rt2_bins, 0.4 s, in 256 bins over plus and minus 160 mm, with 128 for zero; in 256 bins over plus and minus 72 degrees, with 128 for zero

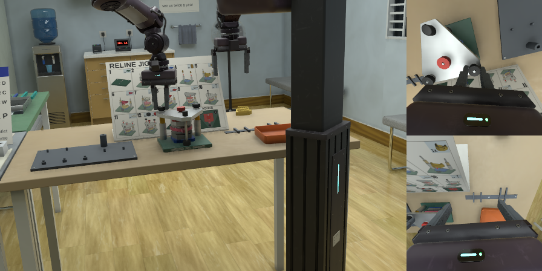R 350 -261 214, 0 0 -100, -56 -83 0, 110. L 439 22 129, 0 0 -100, 84 54 0, 27. Base. Camera -602 1089 413, 61 -75 -26, -78 -62 -5

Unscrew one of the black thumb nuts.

0 128 128 128 128 128 128 0 127 128 128 127 128 175 158 128 128 128
